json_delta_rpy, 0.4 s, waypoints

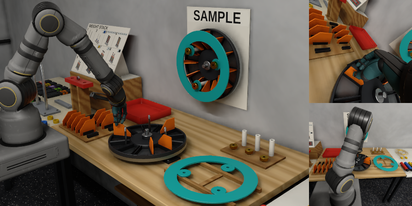R 428 -24 897, -8 14 -99, 88 47 0, 16, tips 13 25 104, 18 54 106, 4 54 106. Base. Camera -351 -1185 1430, 61 73 -31, 76 -65 -4

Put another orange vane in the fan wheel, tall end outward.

{"arm": {"position": {"x": -5.5, "y": 67.5, "z": 47.6}, "rotation": {"roll": -4.6, "pitch": -2.2, "yaw": 13.2}, "thumb": {"thumb_x": 0.0, "thumb_y": -0.2, "thumb_z": 0.0}, "index": {"index_x": 0.0, "index_y": -0.8, "index_z": 0.0}, "middle": {"middle_x": 0.0, "middle_y": 0.1, "middle_z": 0.0}}, "base": {"forward": -0.2, "left": 0.0, "turn_left": 0.0}}
